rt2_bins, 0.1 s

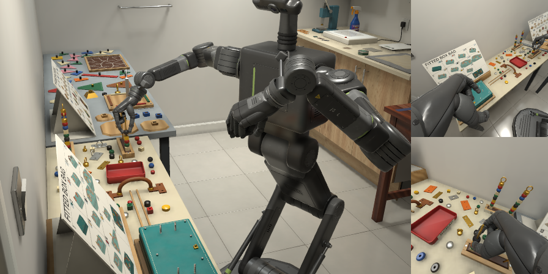R 289 -540 113, 17 35 -92, 90 -43 0, 7, tips 16 30 124, 16 59 126, 7 45 63, -10 43 56, -22 42 51. L 429 201 376, -27 -28 -92, -76 65 2, 29, tips 15 -16 124, 15 -78 125, 6 -44 74, -10 -41 66, -22 -39 59. Base. Camera 1232 872 826, -64 -65 -41, -71 70 1

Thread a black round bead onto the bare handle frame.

0 128 128 128 128 128 128 255 128 128 128 128 128 128 128 128 128 128 128 128 128 128 128 128 128 128 128 128 128 177 128 128 128 128 128 128 128 128 128 128 128 128 128 128 128 128 128 128
